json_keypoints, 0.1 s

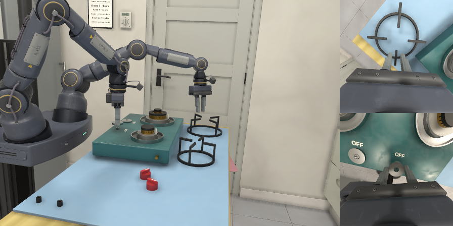R 358 7 967, 0 0 -100, 38 -93 0, 45. L 665 336 971, 9 -11 -99, -74 -67 0, 23. Base. Camera 763 -989 1274, -18 95 -24, 98 20 5
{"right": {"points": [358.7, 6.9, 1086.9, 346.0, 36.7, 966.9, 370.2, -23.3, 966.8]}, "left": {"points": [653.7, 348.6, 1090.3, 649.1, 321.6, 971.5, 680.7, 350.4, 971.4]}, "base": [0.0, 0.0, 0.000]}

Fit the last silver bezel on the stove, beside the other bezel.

{"right": {"points": [358.1, 7.1, 1083.7, 347.4, 32.4, 963.7, 368.0, -18.7, 963.7]}, "left": {"points": [653.8, 348.8, 1090.2, 649.2, 321.7, 971.4, 680.8, 350.5, 971.4]}}
